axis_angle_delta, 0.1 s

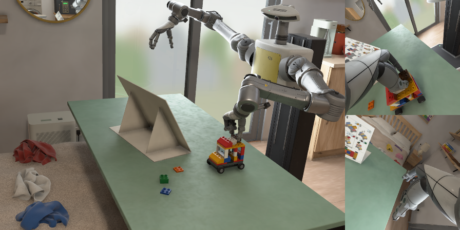R 510 -442 329, 0 0 -100, 100 0 0, 104, tips 9 -10 133, 25 112 135, 6 113 135, -11 113 131. L 510 415 123, -13 -2 -99, -3 100 -2, 14, tips 15 -31 134, 16 -72 135, 7 -48 67, -11 -46 60. Base. Camera 1351 1678 749, -38 -86 -34, -92 38 6

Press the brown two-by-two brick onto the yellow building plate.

right position: 0.0 0.0 0.0; rotation: -0.86 -0.44 0.24 0.1; thumb: 0.0 0.0 0.0; index: 0.0 0.0 0.0; middle: 0.0 0.0 0.0; ring: 0.0 0.0 0.0
left position: 0.0 0.0 -0.2; rotation: -0.37 0.80 0.48 0.1; gripper: 0.0; thumb: 0.2 -2.1 -0.6; index: 0.3 2.0 -0.6; middle: 0.0 0.0 0.0; ring: 0.0 0.1 0.1
base: 0.0 0.0 0.0
